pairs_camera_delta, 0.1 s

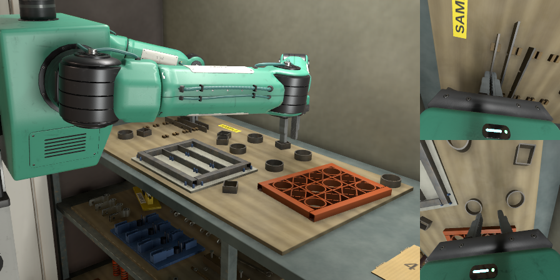R 232 -10 1439, -1 95 32, 77 -20 60, 36. L -61 -79 1842, -1 94 33, -77 20 -60, 4. Base. Camera 1422, 1 -94 -33

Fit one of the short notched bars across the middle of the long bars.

R: position x=+0 y=+0 z=+0 rotation rx=+0.1 ry=+0.0 rz=-0.1 | L: position x=+0 y=-5 z=-2 rotation rx=+0.1 ry=+0.0 rz=-0.1 grip=-4 | base forward=+0 left=+0 turn_left=+0.0
